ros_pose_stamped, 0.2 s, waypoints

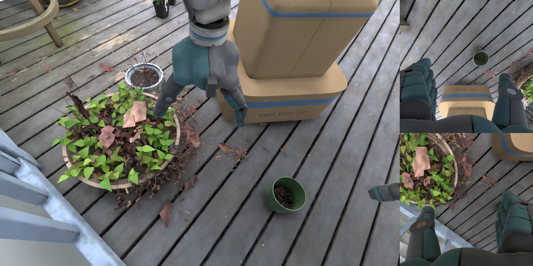R 420 -394 366, -1 0 -100, 0 100 0, 156, tips 0 -96 181, 43 93 184, 14 93 184, -14 93 184, -43 93 184. L 661 -3 406, -13 0 -99, 0 -100 0, 156, tips 0 97 180, 43 -93 183, 14 -93 183, -14 -93 183, -43 -93 183. Camera 708 -452 729, -51 12 -85, 12 99 6
right_pose: {position: {x: 0.4200, y: -0.3940, z: 0.3658}, orientation: {x: 0.000, y: -1.000, z: 0.000, w: 0.007}}
right_gripper: {position: 0.1564}
right_thumb: {thumb_x: 0.0000, thumb_y: -0.0959, thumb_z: 0.1806}
right_index: {index_x: 0.0427, index_y: 0.0929, index_z: 0.1837}
right_middle: {middle_x: 0.0142, middle_y: 0.0929, middle_z: 0.1837}
right_ring: {ring_x: -0.0142, ring_y: 0.0929, ring_z: 0.1837}
right_little: {little_x: -0.0427, little_y: 0.0929, little_z: 0.1837}
left_pose: {position: {x: 0.6613, y: -0.0027, z: 0.4059}, orientation: {x: -0.998, y: -0.001, z: 0.067, w: 0.001}}
left_gripper: {position: 0.1564}
left_thumb: {thumb_x: 0.0000, thumb_y: 0.0966, thumb_z: 0.1802}
left_index: {index_x: 0.0427, index_y: -0.0934, index_z: 0.1834}
left_middle: {middle_x: 0.0142, middle_y: -0.0934, middle_z: 0.1834}
left_ring: {ring_x: -0.0142, ring_y: -0.0934, ring_z: 0.1834}
left_little: {little_x: -0.0427, little_y: -0.0934, little_z: 0.1834}

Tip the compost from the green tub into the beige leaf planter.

right_pose: {position: {x: 0.4195, y: -0.3944, z: 0.3453}, orientation: {x: 0.001, y: -1.000, z: 0.000, w: 0.007}}
right_thumb: {thumb_x: 0.0000, thumb_y: -0.0958, thumb_z: 0.1806}
right_index: {index_x: 0.0427, index_y: 0.0928, index_z: 0.1837}
right_middle: {middle_x: 0.0142, middle_y: 0.0928, middle_z: 0.1837}
right_ring: {ring_x: -0.0142, ring_y: 0.0928, ring_z: 0.1837}
right_little: {little_x: -0.0427, little_y: 0.0928, little_z: 0.1837}
left_pose: {position: {x: 0.6563, y: -0.0028, z: 0.3675}, orientation: {x: -0.997, y: -0.001, z: 0.081, w: 0.001}}
